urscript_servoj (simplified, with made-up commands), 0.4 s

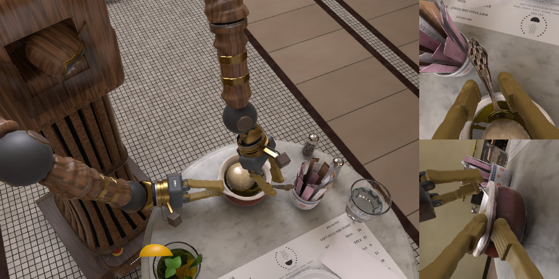R joints 83 -13 25 74 -46 62 -104, 504 160 64, 54 84 -6, -3 -5 -100, 7. L joints 119 4 7 95 -119 -17 128, 593 256 97, 51 14 -85, 27 -96 0, 24. Torso joints 440. Camera 788 -149 863, -42 40 -82, 66 75 3
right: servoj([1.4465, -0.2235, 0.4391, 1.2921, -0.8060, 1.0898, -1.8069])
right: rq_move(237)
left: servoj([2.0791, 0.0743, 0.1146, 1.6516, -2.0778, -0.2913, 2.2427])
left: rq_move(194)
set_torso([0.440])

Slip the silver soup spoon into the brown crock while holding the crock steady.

right: servoj([1.4472, -0.2232, 0.4394, 1.2935, -0.8057, 1.0913, -1.8077])
right: rq_move(254)
left: servoj([2.0802, 0.0691, 0.1096, 1.6486, -2.0678, -0.2848, 2.2360])
left: rq_move(181)
